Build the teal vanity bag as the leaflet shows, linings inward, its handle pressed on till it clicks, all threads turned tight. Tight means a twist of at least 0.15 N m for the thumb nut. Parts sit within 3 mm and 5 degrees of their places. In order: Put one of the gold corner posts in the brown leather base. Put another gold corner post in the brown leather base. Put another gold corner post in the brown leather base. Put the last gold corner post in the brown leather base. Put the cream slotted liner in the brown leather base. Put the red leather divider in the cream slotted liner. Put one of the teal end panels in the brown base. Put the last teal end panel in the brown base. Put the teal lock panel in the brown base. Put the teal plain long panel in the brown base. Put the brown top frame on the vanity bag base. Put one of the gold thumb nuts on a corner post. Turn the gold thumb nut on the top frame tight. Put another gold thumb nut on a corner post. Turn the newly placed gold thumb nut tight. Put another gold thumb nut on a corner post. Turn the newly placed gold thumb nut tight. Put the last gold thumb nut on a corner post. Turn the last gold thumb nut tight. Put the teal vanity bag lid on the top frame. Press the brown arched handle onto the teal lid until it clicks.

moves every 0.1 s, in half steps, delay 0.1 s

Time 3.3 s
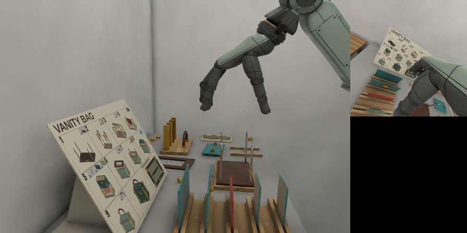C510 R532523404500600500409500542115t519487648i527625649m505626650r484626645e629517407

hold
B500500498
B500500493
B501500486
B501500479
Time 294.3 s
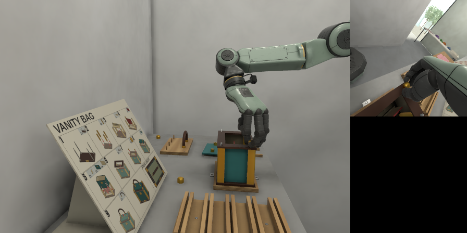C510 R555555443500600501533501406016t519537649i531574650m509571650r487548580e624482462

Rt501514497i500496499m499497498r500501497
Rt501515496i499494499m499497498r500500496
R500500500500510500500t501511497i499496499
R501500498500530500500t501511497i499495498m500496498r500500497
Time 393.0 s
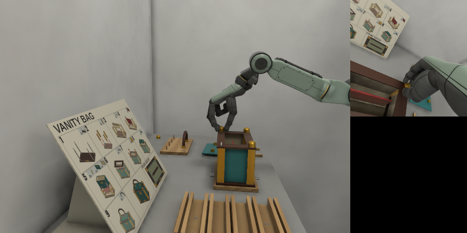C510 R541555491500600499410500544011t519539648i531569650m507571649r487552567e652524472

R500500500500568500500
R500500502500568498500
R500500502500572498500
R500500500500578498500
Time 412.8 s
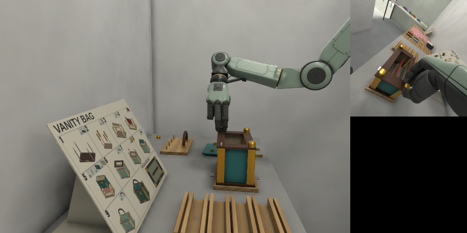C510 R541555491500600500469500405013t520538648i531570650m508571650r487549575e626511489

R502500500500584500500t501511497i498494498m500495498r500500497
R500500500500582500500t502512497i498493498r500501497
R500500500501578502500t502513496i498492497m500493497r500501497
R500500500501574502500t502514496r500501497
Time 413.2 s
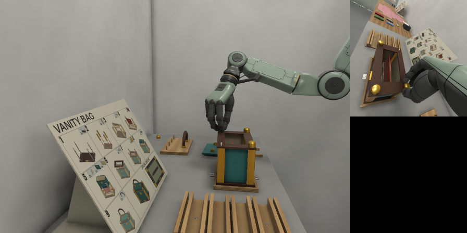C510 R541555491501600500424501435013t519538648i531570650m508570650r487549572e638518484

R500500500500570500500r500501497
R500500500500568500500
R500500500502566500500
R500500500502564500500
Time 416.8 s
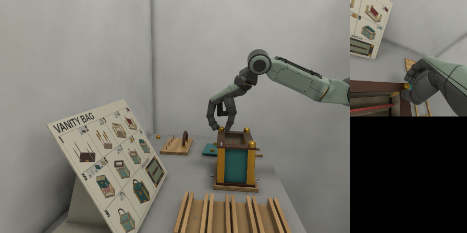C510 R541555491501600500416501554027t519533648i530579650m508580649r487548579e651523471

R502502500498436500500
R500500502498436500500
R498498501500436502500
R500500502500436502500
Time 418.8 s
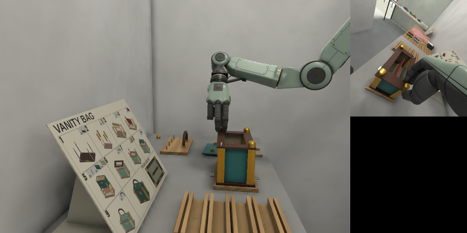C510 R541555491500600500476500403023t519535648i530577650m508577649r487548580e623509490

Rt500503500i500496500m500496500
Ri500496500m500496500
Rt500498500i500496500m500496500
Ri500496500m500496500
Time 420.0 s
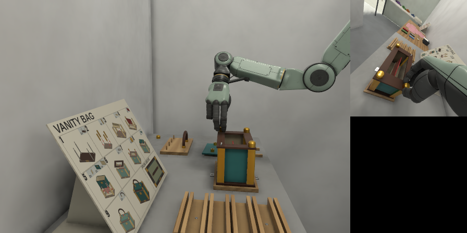C510 R541555491501600500458501409013t519539648i531571649m508571648r487549574e627512489

R500500500500582502500
R500500500501578502500r500501497
R500500500502574500500
R500500500500570500500r500501497
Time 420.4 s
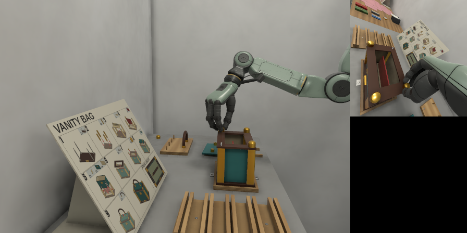C510 R541555491501600500410501457012t519539648i531570649m508571649r487550570e645521479

R500500500500566502500
R500500500502566500500
R500500500502566500500t503514496r499501499
R500500500500564500500
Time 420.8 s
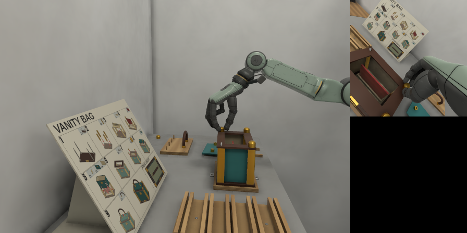C510 R541555491501600500400501501012t519539648i531571649m508571649r487551568e651523475

R498500500500564500500
R498500500500564500500
R500500500502566500500
R500500500502568500500
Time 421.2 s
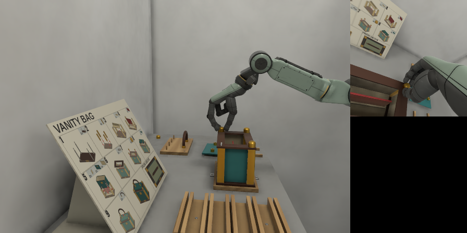C510 R541555491500600499416500554012t519539648i531571649m508570649r486551567e650523471

R500502500500568500500
R500502500500572498500
R500500502500576498500
R500500502500580498500
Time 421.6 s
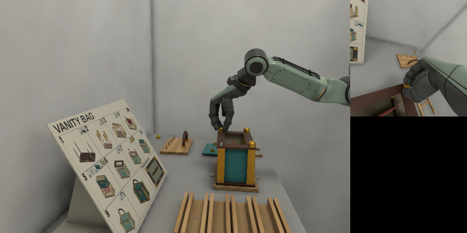C510 R541555491500600500450500587012t519539648i531571649m508571649r486551567e643521468

R500500500500582500500
R500500500498582500500
R500500502499558498500
R500500502500524498500
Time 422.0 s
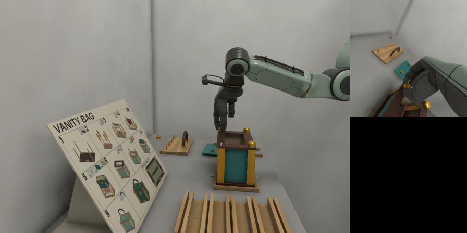C510 R541555491499600500515501599012t517540648i531570649m508571649r486551567e625513465

hold
hold
hold
R502502500500498500500t506512497m500495498
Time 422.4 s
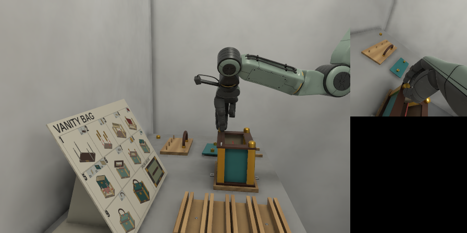C510 R541555491499600500521500598011t517540648i531570649m508571649r486551567e624512465

R502502500500496500500t503505499i499498499m500498499
R500502500498494500500t499500500i500501500m500501500
R500502500498492500500t499500500
R500502500500490500500t500499500m500501500
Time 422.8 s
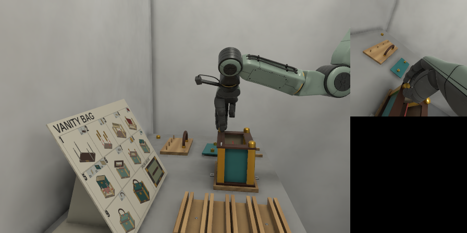C510 R541555491500600500518500598013t517539648i531571649m508572649r486551567e625513466

R500502498500482500500i500501500m500501500
R500502498500456500500t500498500i500502500m500502500
R500502500500428500500t500496500i500504500m500505500
R500500500500418500500i500504500
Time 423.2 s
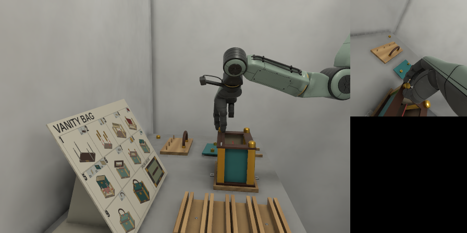C510 R541555491501600499491501600017t517537648i531573649m508574649r486551567e634517466

R502500500500418502500i500502500
R500500500500424502500t501499500i500502500r500499502
R500500500500428502500t502500500i500502500m500501500r500499506
R500500500500430502500
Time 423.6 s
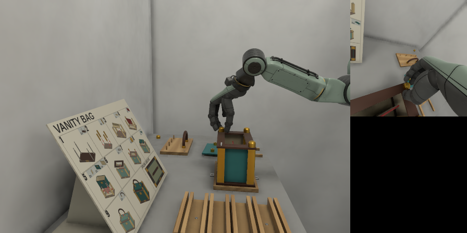C510 R541555491501600500435501576024t517534648i531576649m508578649r486551568e647522470

R500498500500434502500i500502501m500501501r501499507
R500498502500436502500t501499501r501499506
R500500502498436501500r501498505
R500500500498436501500r500499503
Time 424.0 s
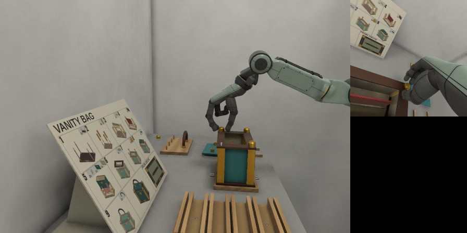C510 R541555491501600500406501535026t519533649i531579650m508579650r487549577e652523473

R498500500500436502500
R498500501500434500500
R500500502498434500500
R500500502498444500500
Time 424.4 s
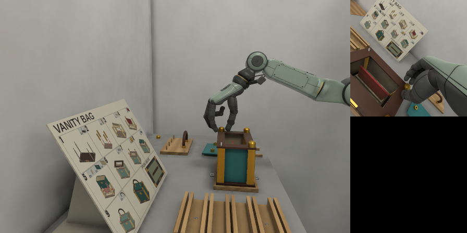C510 R541555491500600501400500491027t519533649i531579650m508579650r487548579e650523476

R500500502498470500500
Rr500500501
R502500499500500500500
hold
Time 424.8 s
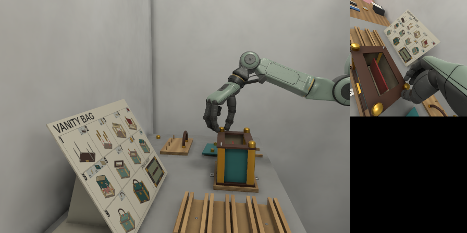C510 R541555491500600500406500466027t519533649i531579650m508579650r487548579e646521479

Rt500504500i499496500m501497500
Rt500506500i499494500m501494500
Rt500506500i500493500
Rt500502500i500493500m500494500
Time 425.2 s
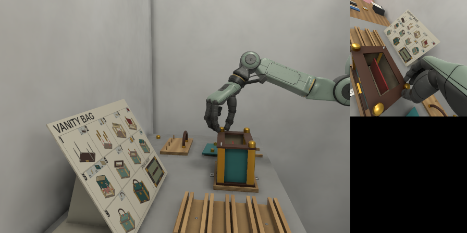C510 R541555491500600500406500466021t519536649i531576650m508576650r487548580e646521479

Rt500503499i500497499m500497499
Rt501511497i499496498m499496498r500500499
Rt502521493i499493497m499492496r500500496
Rt503529490i498489496m499489495
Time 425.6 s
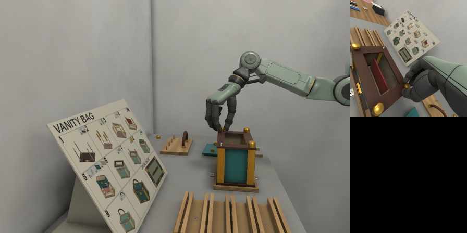C510 R541555491500600500406500466014t519538649i530570649m508572650r487548579e646521479

R498500500500508500500r500500496
R498500500500534500500i498489496m499488495r500500497
R498500500500556500500r500500497
R498500500500564500500r500500497
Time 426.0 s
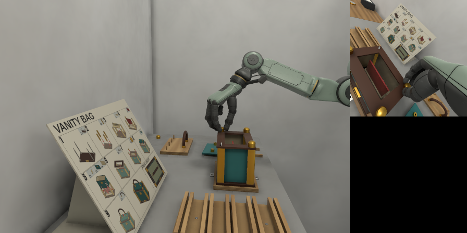C510 R542555491501600500402501482011t518540648i531569649m508572650r487549574e648522478

R498500501502566500500r500501497
R498500501502566500500
R498498501502562500500t509525491m500487494r500501497
R497498503501540502500
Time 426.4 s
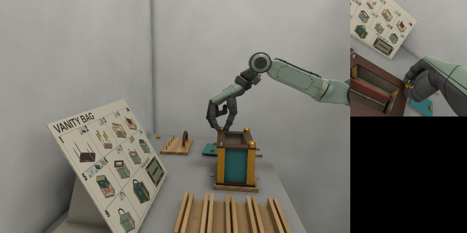C510 R542555490501600500405501531009t512541648i531567649m507573650r487549571e652523473

Rt513525491m500486493r500501497
R500498502500502500500
Rt515525491r500502499
Rt512520494i498493498m499489495
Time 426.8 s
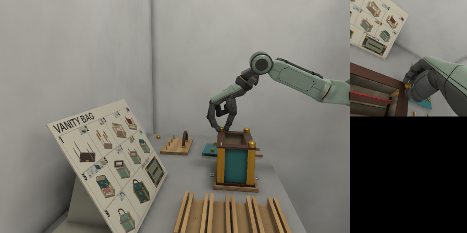C510 R541555491500600500409500542009t512541648i531567649m508572650r487551568e652524472

R498498501500498500500t505508498i499497499m499496498r500500501
R498498501500496500500t499500500i500500499m500501500
R500498502500494500500t500499500i500501500r500499500
R500498502500494500500i500501500m500501500
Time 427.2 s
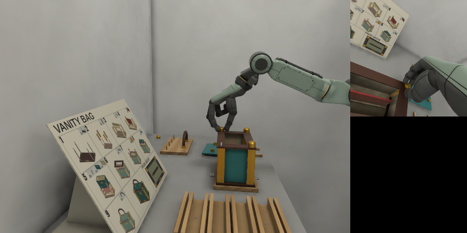C510 R541555491500600500408500539013t511539648i532569649m508574650r487551568e652523472

R500500502500490500500t501500500i500501500m500501500
R500500500500486500500t501499500i500502500m500503500
R500500500500468500500t503495500i500508500m500506500r500499503
R500500500500448500500t505494500i500510500m500504500r500499506
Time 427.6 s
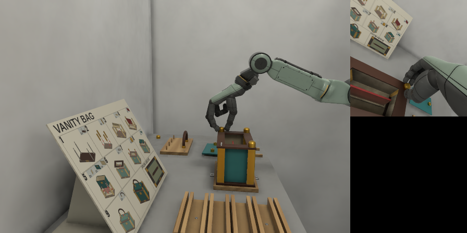C510 R541555491500600500405500530017t512537648i532571649m508576650r487551568e652523472

R500500502498438501500t506496501i499507501r500499506
R500500502498436500500r500499507
R500500500500434500500r500499506
R500500500500446500500t501500500
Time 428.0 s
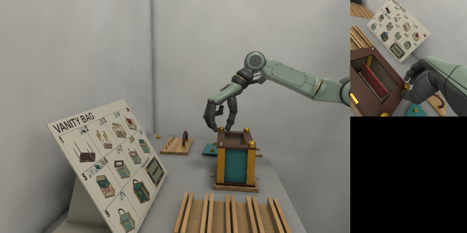C510 R541555491500600500403500477027t518533649i531580650m508579650r487549577e648522477

R502500500498474500500
Rt501500500r500500501
hold
R500500500
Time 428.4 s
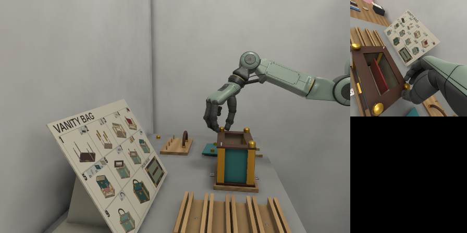C510 R541555491500600500406500466027t519533649i531579650m508579650r487548579e646521479

Rt500504500i500496500m500496500
Rt500508500i500493500m500493500
Ri500494500m500495500
Rt500501500i500494500m500494500
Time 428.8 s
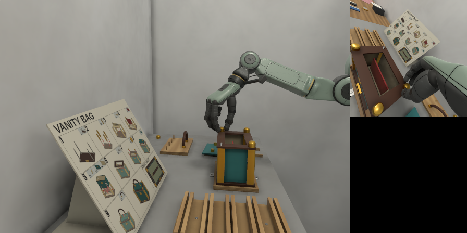C510 R541555491500600500406500466018t519537649i531574650m508573650r487548580e646521479

Rt500503499i500498500m500499500
Rt501513496i499495498m500495497r500500498
Rt502521494i498492497m499492496r500500496
Rt502518495i499494498m499494497
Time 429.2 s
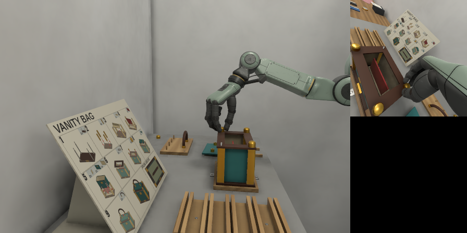C510 R541555491500600500406500466013t520538649i530570649m508571649r487549578e646521479

R498500500500512500500t502519494i499494498m499493497r500500496
R498500500500540500500t502521493i499492497m500491496r500500497
R498500500500560500500t503524492i498490497m500490496r500500497
R498500500501564502500t504526491i498489496m500489495r500501497
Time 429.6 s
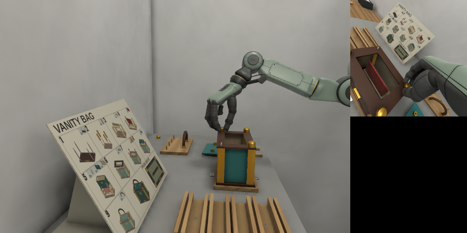C510 R542555491501600499401501485012t518540648i531570649m508572649r487549574e648522477

R498500500501564502500i498491496r500501497
R498500500502566500500t508525491m499488495r500501497
R498498501502558500500m499487494r500501497
R498498501500534500500
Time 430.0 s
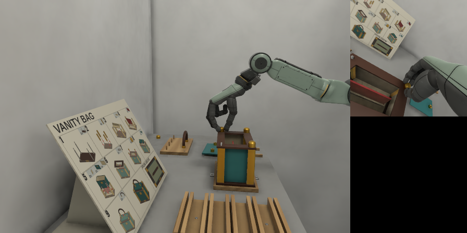C510 R542555491500600500406500533010t513541648i531569649m508572650r487550570e652524473

Rt513524492i498491497r500501498
hold
Rt515524492r500501499
Rt511517495i498494498m500491496
Rt503505499i499498499m500497499
Rt499500500i500501500m500501500r500499501
Rt500499500
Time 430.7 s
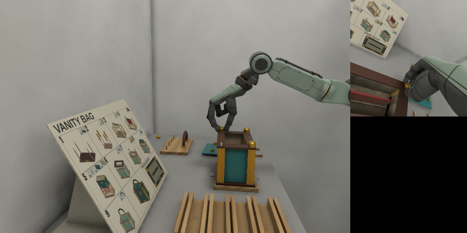C510 R541555491500600499409501542011t512540648i531569649m508573650r487551567e652523472

Ri500501500m500501500
Rt501500500m500501500
Rt501498500i500503500m500503500
Rt504493500i500509500m500507500r500499504
Rt507490500i499511500m500507500r500499506
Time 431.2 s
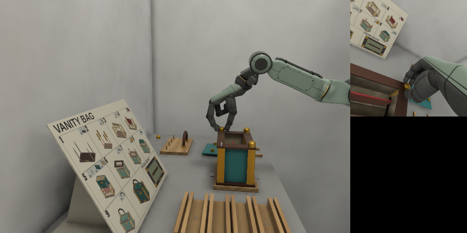C510 R541555491500600500409500542017t512537648i531572649m508575650r487550568e652523472

Rt506493500i499508501r500499507
Rt504498501r500499507
hold
R500498500r500500503
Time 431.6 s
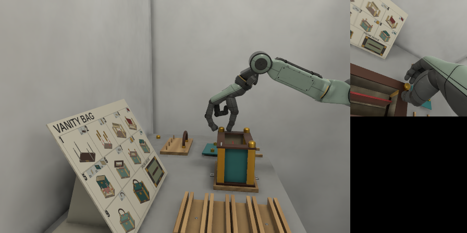C510 R541555491500600500409500542033t518530649i531582650m508581650r487549577e652523472

R500488500
R500474500r500500501
R500454500
R498446501
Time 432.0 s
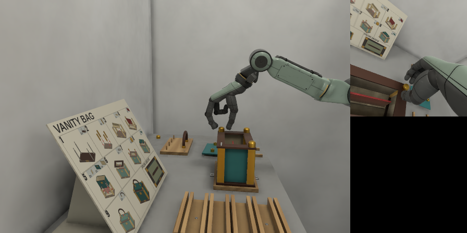C510 R541552491500600500409500542032t519531649i531582650m508581650r487549579e651523472

R483462510
R464488522
R445518534
R433540542
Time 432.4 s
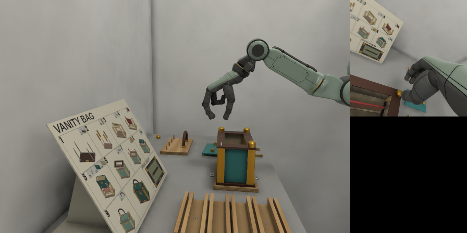C510 R537544493500600500409500542032t519531649i531582650m508581650r487548579e644521473

R431550541
R440550537501500502500
R464546522
R488540507
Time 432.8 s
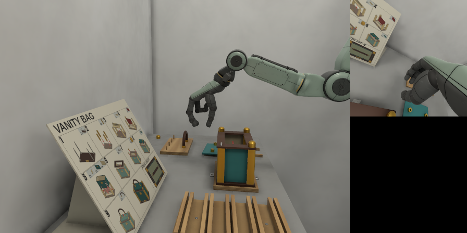C510 R523554502501600499409501542032t519531649i531582650m508581650r487548579e634517477

R500524502
hold
hold
hold
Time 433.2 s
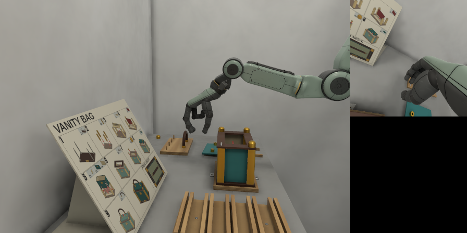C510 R521560503500600500409500542032t519531649i531582650m508581650r487548579e633517478

B501500500
B507500495
B518500486
B530499476
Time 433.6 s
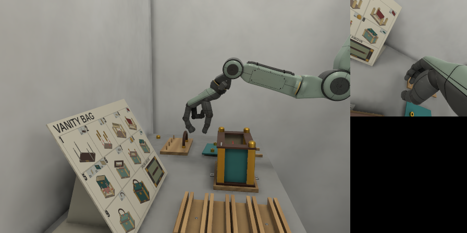C510 R520559505500600500410500543032t519531649i531582650m508581650r487548579e631517480

B540499468
R495506507 B547498464
B552498460
B554498459
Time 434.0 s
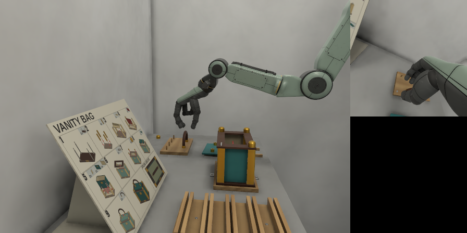C510 R508560532500600500414500552032t519531649i531582650m508581650r487548579e615517496

B554498460
B551498462
B544498466
B536499473
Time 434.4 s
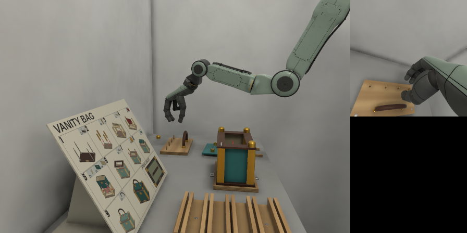C510 R497560564500600500421500562032t519531649i531582650m508581650r487548579e600517515

B526499482
R504496494 B515499490
R502496494
hold
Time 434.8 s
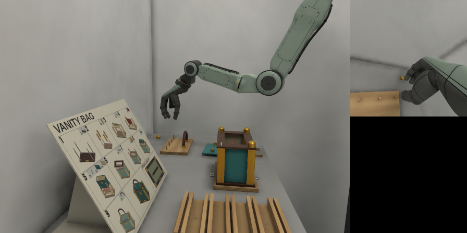C510 R494560578500600500425500566032t519531649i531582650m508581650r487548579e595517522

hold
hold
hold
R492508508 B500500500
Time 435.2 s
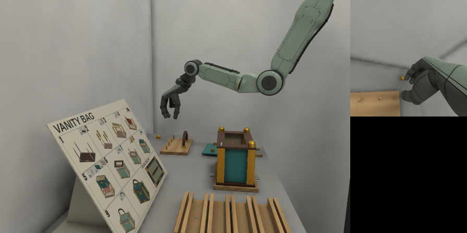C510 R494560577500600500424500565032t519531649i531582650m508581650r487548579e595517521

R487516513
R477530523
R466542536
R458548542500498500500
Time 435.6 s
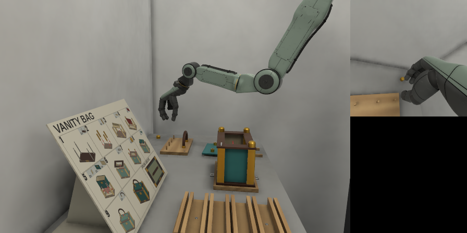C510 R490565581500600500424500565032t519531649i531582650m508581650r487548579e590514525

R456550542
R460548540
R466542536
R469534530
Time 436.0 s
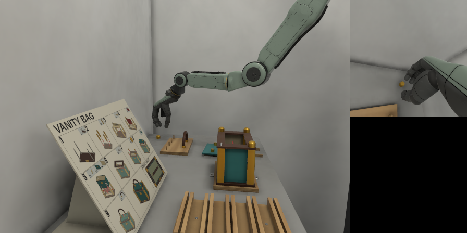C510 R482575590501600499424501565032t519531649i531582650m508581650r487548579e582508531

R477524521
R485516515
hold
hold
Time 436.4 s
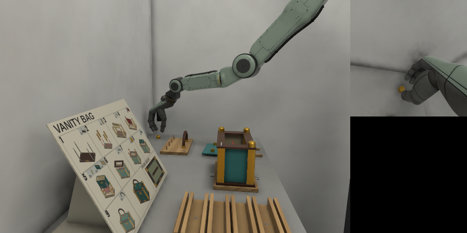C510 R477581595501600499424501565032t519531649i531582650m508581650r487548579e574500537

hold
R500500500
hold
R500500500500498500500
